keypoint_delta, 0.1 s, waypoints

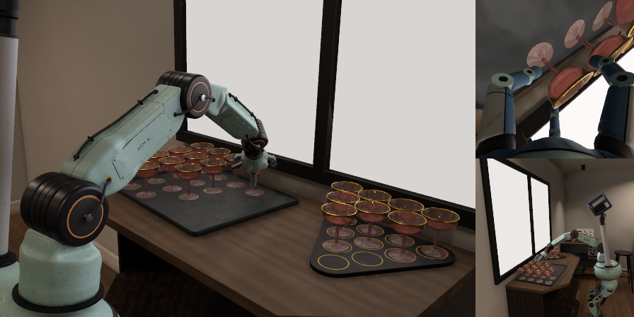R 66 498 1539, 6 71 71, 6 -71 70, 95, tips 0 -32 147, 58 33 147, -58 33 147. Base. Camera 581, 0 28 96, 100 -2 0

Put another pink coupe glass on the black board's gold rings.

R501501501500496503500503497t500500500i497498501m503499500 B500500500
